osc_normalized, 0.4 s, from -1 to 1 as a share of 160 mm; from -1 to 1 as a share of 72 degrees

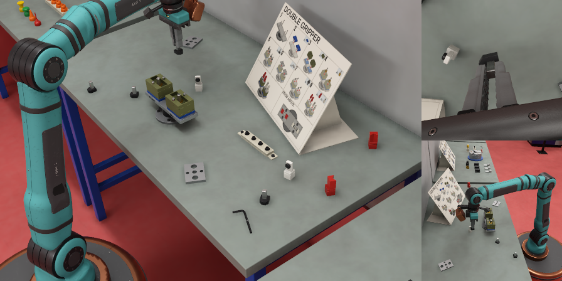R 693 237 148, 0 0 -100, -7 100 0, 10. Base. Camera -164 -1333 1119, 41 67 -62, 82 -57 -8

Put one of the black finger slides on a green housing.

[-0.561, -0.283, 0.066, 0.002, -0.004, -0.038, 1.00, 0.000, 0.000, 0.000]
